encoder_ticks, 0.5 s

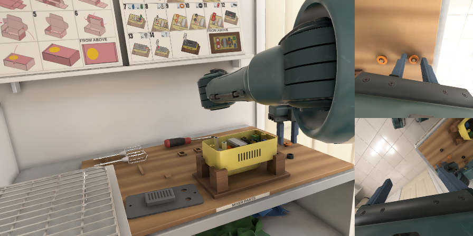R joints 133 14 -101 80 -49 98 -115, 416 -27 1236, 0 0 -100, 0 100 0, 110. L joints 77 28 -81 80 -102 91 66, 530 140 914, 0 0 -100, 26 -96 0, 35. Torso joints 409. Base. Camera -270 352 1213, 95 18 -25, 16 -98 -9
3559,2213,903,2962,1485,3165,738,110,2922,2372,1127,2960,889,3079,2798,35,409,0,0,2048

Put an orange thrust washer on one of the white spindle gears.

3559,2213,903,2962,1485,3165,738,110,2919,2372,1125,2960,887,3076,2798,2,409,0,0,2048
